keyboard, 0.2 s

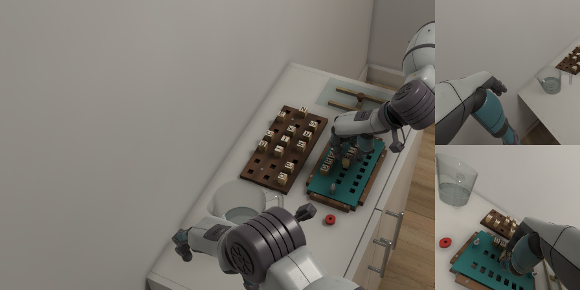R 210 1176 960, -7 100 3, -86 -7 50, 4, tips 21 40 153, 24 73 155, 9 55 79. L -77 935 527, -1 100 -1, 76 0 -65, 119, tips 22 14 152, 30 -130 154, 6 -130 154. Camera 1242, -7 75 65, 100 9 0

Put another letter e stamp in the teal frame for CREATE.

R> a1 f2 e1 l1 x4
